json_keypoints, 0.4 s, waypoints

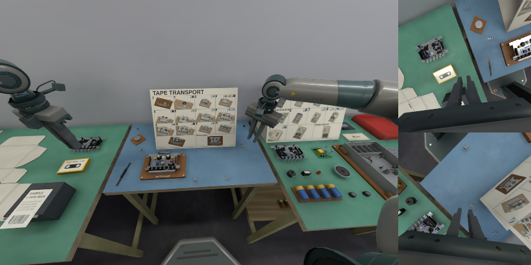R 559 -297 87, -1 1 -100, 78 63 0, 20. L 497 446 171, 0 0 -100, -24 -97 0, 14. Base. Camera 136 -6 558, 71 -5 -70, -7 -100 0
{"right": {"points": [559.6, -298.5, 207.3, 543.4, -309.5, 87.2, 574.5, -284.6, 87.3]}, "left": {"points": [496.6, 445.6, 290.8, 492.5, 429.3, 170.8, 500.7, 462.1, 170.8]}, "base": [0.0, 0.0, 0.000]}

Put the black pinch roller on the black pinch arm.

{"right": {"points": [726.5, -329.7, 193.8, 716.3, -348.5, 73.8, 736.7, -310.9, 73.8]}, "left": {"points": [497.3, 445.9, 290.3, 493.2, 429.7, 170.2, 501.3, 462.5, 170.3]}}
